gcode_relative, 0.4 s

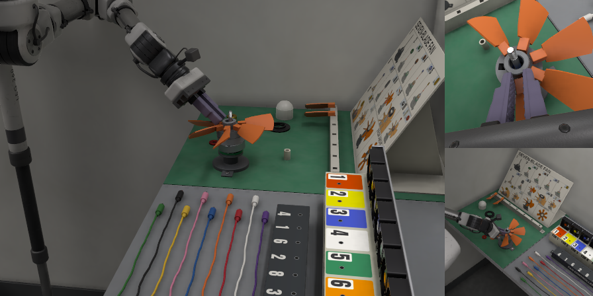R 693 30 935, 74 -19 -65, -26 -97 -1, 11. Base. Camera 909 -1206 1437, -15 90 -42, 99 16 -1

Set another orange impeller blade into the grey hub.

G91 G1 X-0.2 Y-3.2 Z7.5 A-0.1 B1.1 C6.3 S0.4
